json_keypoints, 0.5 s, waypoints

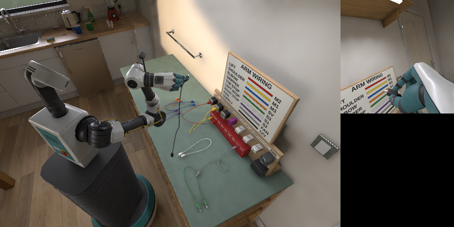R 356 -445 561, 72 -57 -41, -38 -81 45, 2, tips 16 34 124, 16 56 126, 6 45 63, -10 43 56, -22 42 50. Base. Camera -258 -712 1039, 60 35 -72, 44 -89 -6
{"arm": {"points": [269.6, -377.3, 609.8, 359.8, -436.4, 555.8, 351.3, -454.2, 565.7], "thumb": [15.8, 33.8, 124.3], "index": [15.9, 56.3, 125.9], "middle": [6.4, 45.4, 62.6], "ring": [-10.5, 43.0, 55.7], "little": [-22.2, 41.9, 50.3]}, "base": [0.0, 0.0, 0.000]}

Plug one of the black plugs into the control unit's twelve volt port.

{"arm": {"points": [261.6, -377.1, 611.4, 351.5, -436.9, 558.3, 343.8, -453.1, 567.1], "thumb": [16.4, 48.6, 119.4], "index": [19.1, 40.5, 119.5], "middle": [6.4, 45.5, 62.6], "ring": [-10.2, 42.6, 55.9], "little": [-21.8, 41.9, 50.1]}, "base": [17.9, -1.4, 0.000]}
